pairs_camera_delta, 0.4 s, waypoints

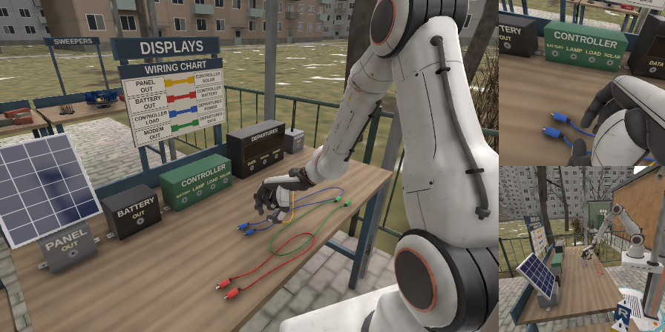R 51 175 882, -34 92 19, -56 -36 75, 9, tips 24 45 155, 25 88 156, 9 62 106, -14 57 93, -30 56 85. Base. Camera 594, -1 -90 -44

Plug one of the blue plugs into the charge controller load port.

position x=-16 y=+17 z=+2 grip=+1 thumb thumb_x=+0 thumb_y=+0 thumb_z=+0 index index_x=+0 index_y=+0 index_z=+0 middle middle_x=+0 middle_y=+0 middle_z=+1 ring ring_x=+0 ring_y=+1 ring_z=+0 little little_x=+1 little_y=+0 little_z=+0
